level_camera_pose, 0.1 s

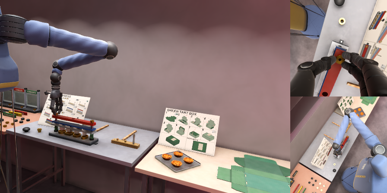R -652 439 1562, 0 100 0, 9 0 100, 14, tips 0 -18 176, 15 18 178, -15 18 178. Base. Camera 1419, 1 17 99, 100 -7 0
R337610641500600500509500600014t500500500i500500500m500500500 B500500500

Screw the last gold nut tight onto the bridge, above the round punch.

R337610640500600500507500600000t500501500i500499500m500499500
